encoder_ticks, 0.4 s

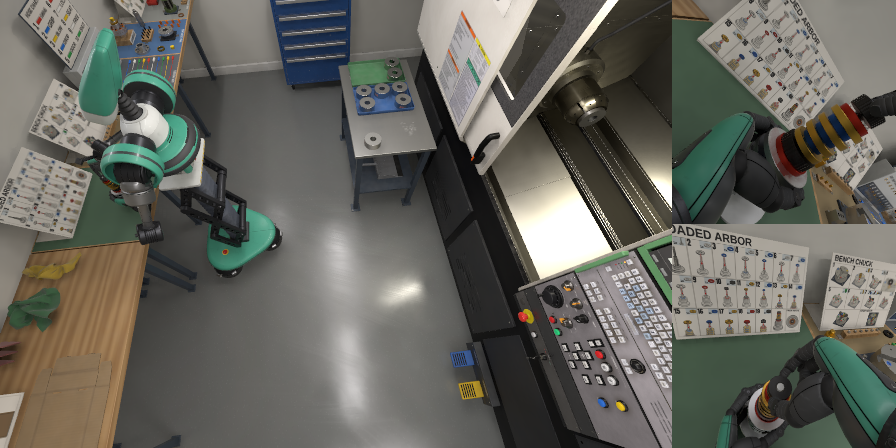R joints 36 28 -64 125 5 -103 107, 402 -23 212, 20 30 -93, 82 -57 -1, 16, tips 15 26 124, 15 69 125, 7 45 63, -10 43 56, -22 42 51. L joints 13 32 -68 87 75 31 50, 405 -35 86, 31 -95 -3, -95 -31 9, 64, tips 15 -10 124, 21 -88 125, 4 -89 126, -12 -93 122, -28 -90 109. Torso joints 431. Base. Camera -684 943 1361, -4 -43 -90, -99 13 -2
2458,2370,1324,3471,2106,880,3268,16,15,26,124,15,69,125,7,45,63,-10,43,56,-22,42,51,2200,2407,1270,3034,2906,2396,2618,64,15,-10,124,21,-88,125,4,-89,126,-12,-93,122,-28,-90,109,431,0,0,2048

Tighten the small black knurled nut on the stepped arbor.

2458,2387,1324,3473,2123,911,3238,20,16,23,125,15,72,125,7,45,63,-11,42,56,-22,42,50,2198,2411,1274,3040,2913,2390,2613,49,19,-26,122,21,-82,126,4,-87,125,-13,-90,122,-26,-92,108,431,0,0,2048
